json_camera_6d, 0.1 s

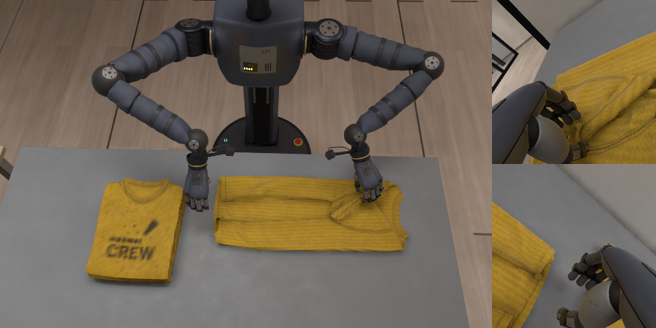R -133 115 1386, 4 48 88, -5 88 -48, 41, tips 15 19 124, 21 74 125, 4 75 125, -13 75 122, -28 77 110. L 398 104 1442, 10 61 79, -37 -71 60, 30, tips 15 -24 124, 21 -69 125, 4 -69 125, -12 -70 122, -28 -72 110. Base. Camera 2179, -4 -48 -88
{"right": {"position": [-0.133, 0.115, 1.386], "rotation": [0.998, 0.028, -0.058, -0.052, 0.878, -0.476], "gripper": 0.041, "thumb": [0.015, 0.019, 0.124], "index": [0.021, 0.074, 0.125], "middle": [0.004, 0.075, 0.125], "ring": [-0.013, 0.075, 0.122], "little": [-0.028, 0.077, 0.110]}, "left": {"position": [0.398, 0.104, 1.442], "rotation": [-0.924, 0.351, -0.152, -0.368, -0.710, 0.600], "gripper": 0.030, "thumb": [0.015, -0.024, 0.124], "index": [0.021, -0.069, 0.125], "middle": [0.004, -0.069, 0.125], "ring": [-0.012, -0.070, 0.122], "little": [-0.028, -0.072, 0.110]}, "base": [0.000, 0.000, 0.000]}

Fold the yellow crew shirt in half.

{"right": {"position": [-0.133, 0.115, 1.386], "rotation": [0.998, 0.028, -0.058, -0.052, 0.878, -0.477], "gripper": 0.041, "thumb": [0.015, 0.019, 0.124], "index": [0.021, 0.075, 0.125], "middle": [0.004, 0.075, 0.125], "ring": [-0.013, 0.075, 0.122], "little": [-0.028, 0.077, 0.110]}, "left": {"position": [0.397, 0.094, 1.427], "rotation": [-0.922, 0.355, -0.153, -0.377, -0.741, 0.556], "gripper": 0.030, "thumb": [0.015, -0.024, 0.124], "index": [0.021, -0.069, 0.125], "middle": [0.004, -0.069, 0.125], "ring": [-0.012, -0.070, 0.122], "little": [-0.028, -0.072, 0.110]}, "base": [0.000, 0.000, 0.000]}
